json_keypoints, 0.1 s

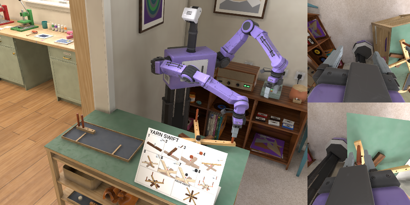R 580 73 134, 0 0 -100, 87 -50 0, 32. L 465 390 302, 0 0 -100, 34 -94 0, 94. Base. Camera 1639 -831 1075, -82 29 -50, 32 95 3
{"right": {"points": [580.7, 73.6, 253.9, 558.0, 86.3, 134.0, 603.0, 60.6, 133.9]}, "left": {"points": [464.4, 390.1, 422.1, 484.4, 336.3, 302.3, 445.2, 443.3, 301.8]}, "base": [0.0, 0.0, 0.000]}

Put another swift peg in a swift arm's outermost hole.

{"right": {"points": [580.8, 73.7, 260.7, 558.1, 86.5, 140.8, 603.1, 60.7, 140.7]}, "left": {"points": [464.4, 389.9, 422.1, 484.4, 336.1, 302.4, 445.2, 443.2, 301.9]}, "base": [-0.1, 0.1, 0.000]}
